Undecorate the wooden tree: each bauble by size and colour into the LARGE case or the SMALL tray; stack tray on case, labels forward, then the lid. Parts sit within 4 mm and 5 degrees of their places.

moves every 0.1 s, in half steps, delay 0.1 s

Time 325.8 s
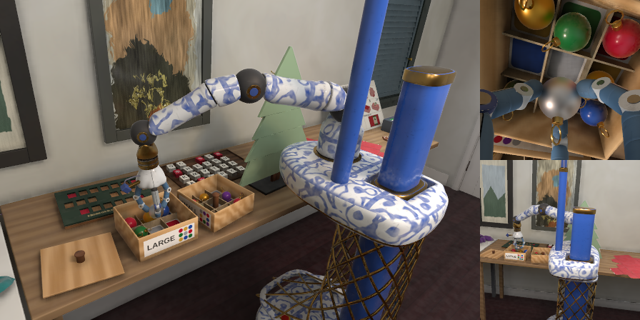C526 R442656473509600499460504591041t500472646i524514646m475514646e509558489

R500554500
R500538500
R500518500
R500504500
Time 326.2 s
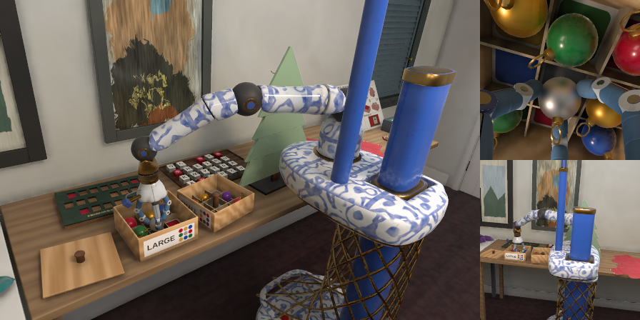C526 R442667473509600499460504591041t500472646i524514646m475514646e507567489

hold
hold
R500502500t500506498i492496497m508495497
R500504500t500502499i497498499m503498499
R500504500t500499500i501500500m499500500
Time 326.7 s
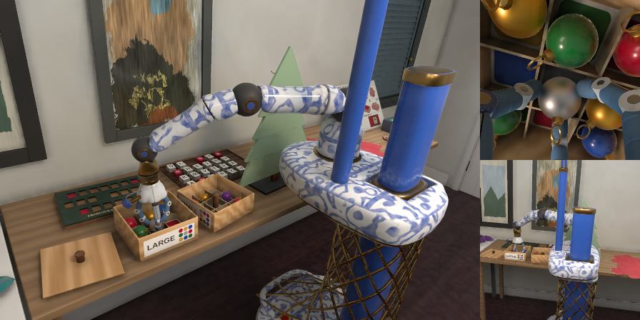C526 R442667473509600499460504591041t500472646i524514646m475514646e507568489

Rt500499500i501501500m499501500
Rt500498500i501501500m498501500
R502498499t500498500i502501500m498502500
R502490499t500497500i502502500m497502500
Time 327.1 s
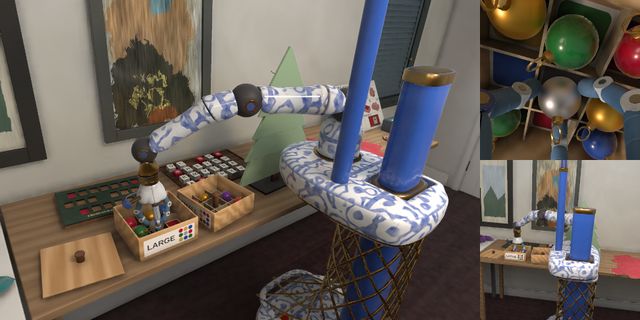C526 R442668473509600499460504591045t500470646i526515647m474515646e507568489

R501476502i503502500m497502500
R502450504m498501500
R509430514498502496500
R526428545494504492500
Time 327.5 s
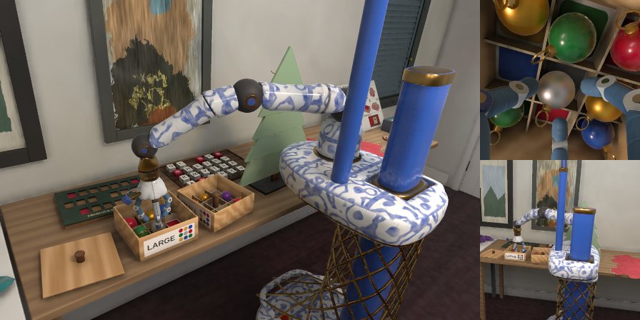C526 R443663473509600499460504591051t500467646i529516647m471517646e508563489

R546438580489510487500
R557454604489514486500t500499500
R559468613490518485500
R561484617493522486500
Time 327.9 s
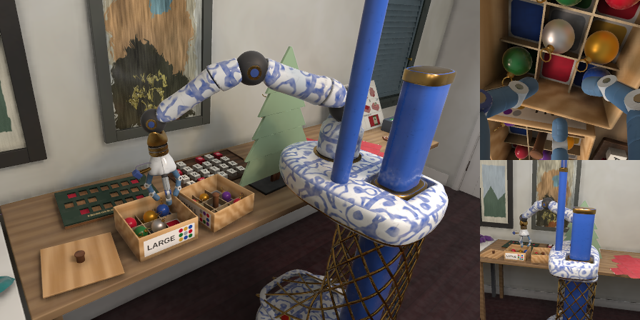C526 R451649487515599492466513593052t500467646i529517647m471517646e510545499

R564492618496524487500
R566498617497524488500
R567504616497524490500
R569508615499524489500e513482554
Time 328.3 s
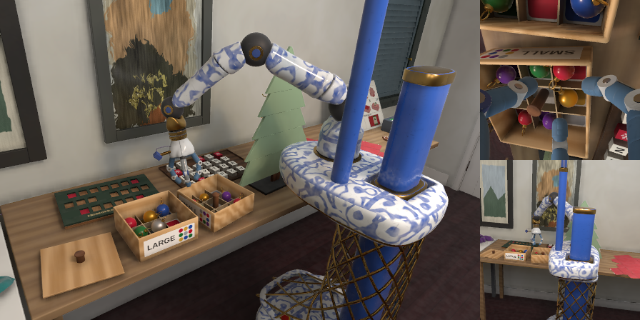C526 R464647511522597485483519597052t500466646i529517647m471517646e513535514

R570508613499524489500
R574508611498524487500
R576508607498522487500
R583508602498520487500
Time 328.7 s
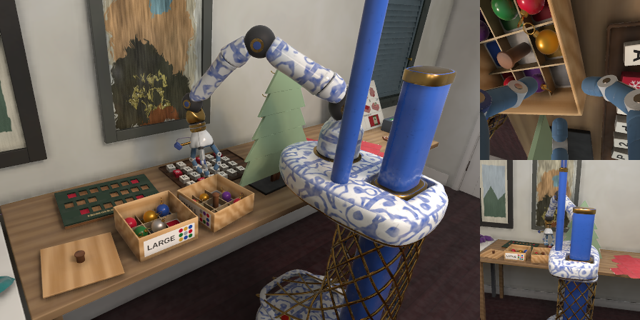C526 R479649535525595479502521598052t500466646i529517647m471517646e516531526

R587504598497518486500
R593500591497514484500
R598496584494512483500
R601490571491506482500
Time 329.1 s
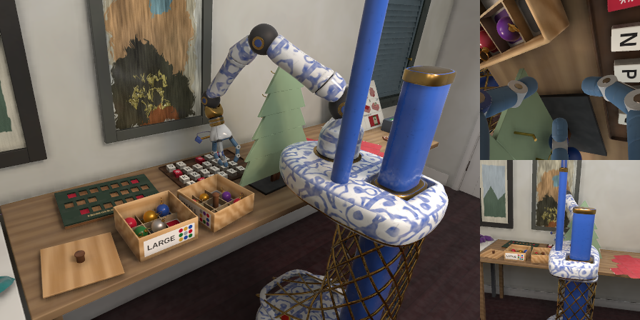C526 R497650555531591474517522596052t500466646i529517647m471517646e520531539

R600486554489502481500
R583486529490500485500
R563490507492498488500
R535496499
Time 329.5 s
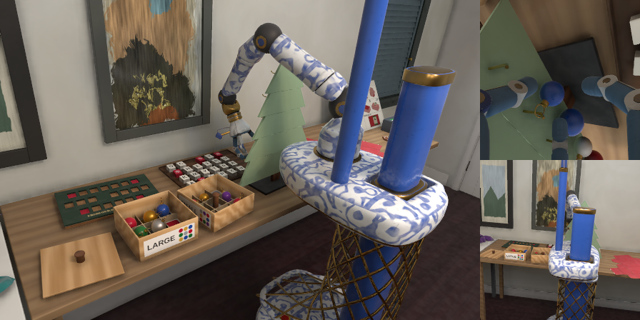C526 R518647567541585466523527594052t500466646i529517647m471517646e524531548

hold
hold
hold
R507514492t500502500i498499500m502499500
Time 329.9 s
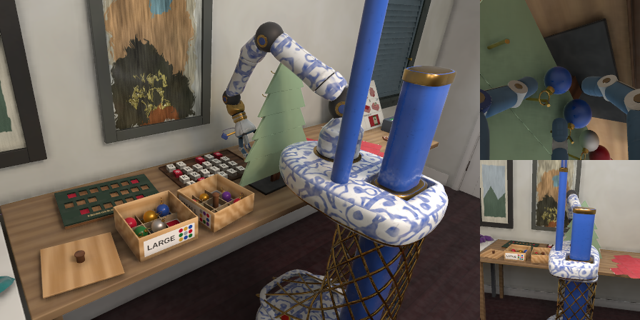C526 R522647567543583465523528593052t500466646i529517647m471517646e525530549

R515530484i496498499m503498499
R518536482t500506499i492495498m508496498
R515530484t500501500i499499500m501500500
R509518491t500504499i496498499m504498499
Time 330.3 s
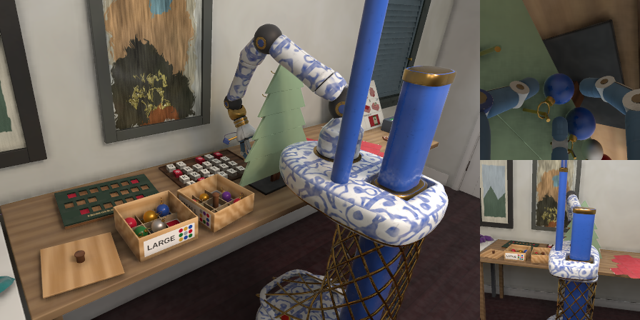C526 R525652564544583465523528593046t500468646i526515646m474515646e524532549

Rt500499501i503502501m497502501
Ri503502501m498501501
Rt500498501
Rt500502500i498499501m501499501
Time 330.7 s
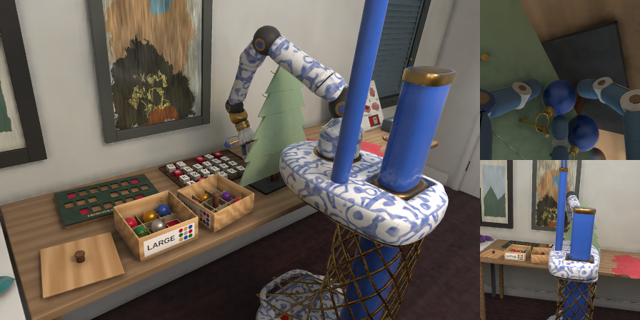C526 R526654563543583465523528593044t500469647i526515646m474515646e524533549

R502502499t500505500i496498500m504498500
R501504497t500505500i495497500m504497500
Rt500505500i495497500m505497500
R502500499t500505500i495497500m504497500
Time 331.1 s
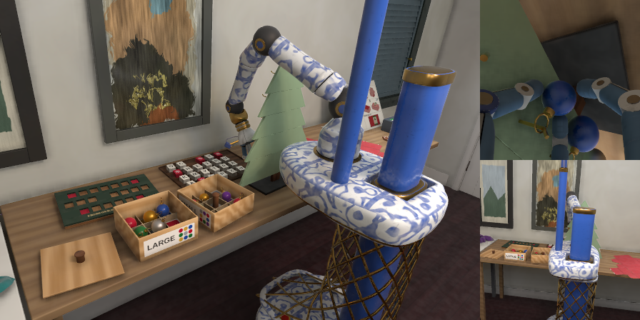C526 R526654563543583465523528593039t500473647i524514647m476514647e523533549

Rt500505500i495497500m504498500
Rt500502499i497498499m503498499
Rt500505497i493496496m508496496
Rt500509496i489493494m512494495
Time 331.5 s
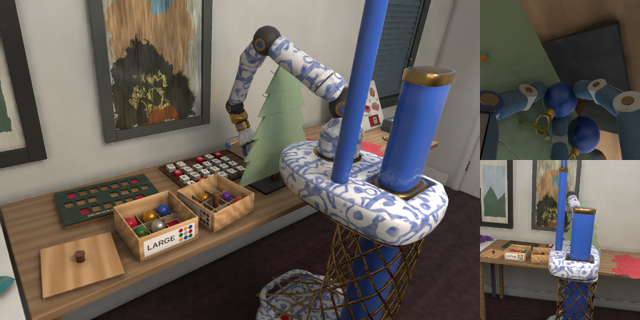C526 R526654563543583465523528593034t500475647i521512648m478513647e523533549

R497496504m511494495
R493490508i489494495
R484484517
R473482522500498500500
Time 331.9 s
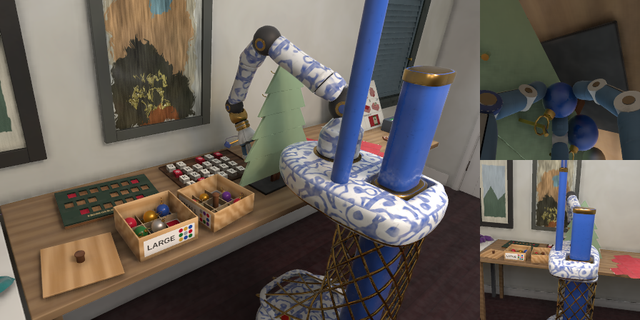C526 R526653564543583465523528593032t500476646i521512646m479512646e524533549

R446478513504490505500
R420476492512482510500
R409476455514474515500
R412478425510470522500
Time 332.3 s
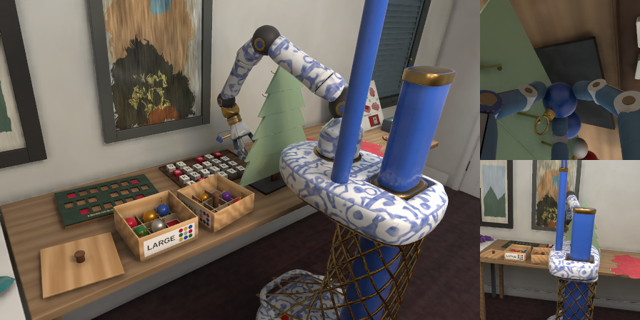C526 R515649566543586471515525596032t500476646i521512646m479512646e522532546

R428482402503468525500
R444486389497468526500
R460490381493472526500
R474492377486476527500
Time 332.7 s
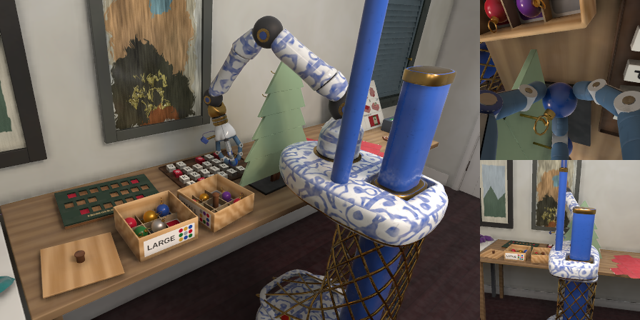C526 R499646547533593483489522597032t500476646i521512646m479512646e523524532

R487496373483480528500
R495498376483484528500
R502500381484490528500
R507504390485494525500
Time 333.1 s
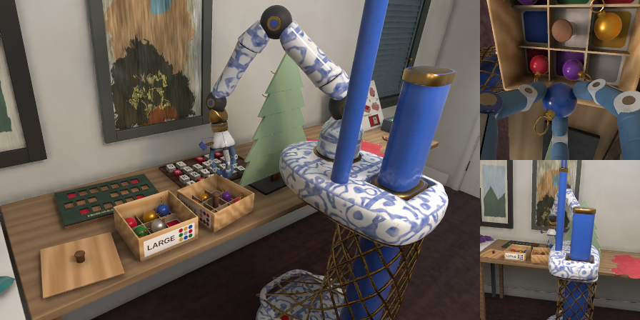C526 R495645520517596478469527591032t500476646i521512646m479512646e528516526

R508506412488496521500
R507506437490498516500
R504504467
R500500491497502504500
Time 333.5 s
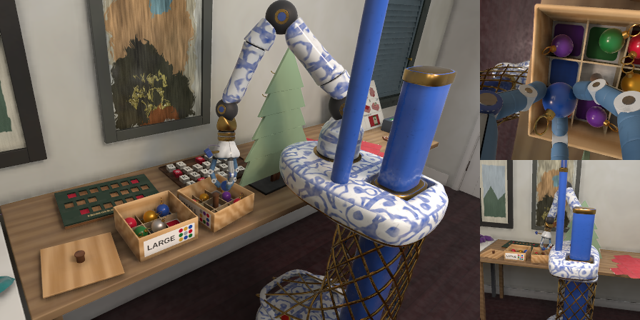C526 R496646501503596471462528588032t500476646i521512646m479512646e531513525

R500500500
hold
R500504500
R499530498
